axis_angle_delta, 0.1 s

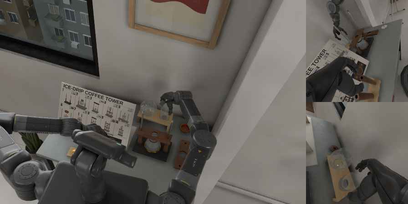R 682 -143 904, 0 0 -100, 83 55 0, 73, tips 15 2 124, 23 90 125, 6 90 125, -10 40 66, -21 39 60. L 362 151 912, 1 0 -100, -69 72 0, 36, tips 15 -21 124, 24 -72 125, 6 -72 125, -10 -40 66, -21 -39 60. Base. Camera -253 -151 2037, 64 6 -76, 20 -98 9

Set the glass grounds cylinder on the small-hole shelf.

right position: 0.0 0.1 -1.6; rotation: -0.32 -0.94 0.12 0.2; gripper: 6.5; thumb: 0.0 0.4 0.1; index: 0.0 -0.3 0.1; middle: 0.0 -0.2 0.0; ring: 0.0 0.0 -0.1; little: 0.0 0.0 0.0
left position: 0.0 0.0 0.0; gripper: 3.6; thumb: 0.0 0.0 0.0; index: 0.0 0.0 0.0; middle: 0.0 0.1 0.0; ring: 0.0 0.0 0.0; little: 0.0 -0.1 0.0
base: 0.0 0.0 0.0
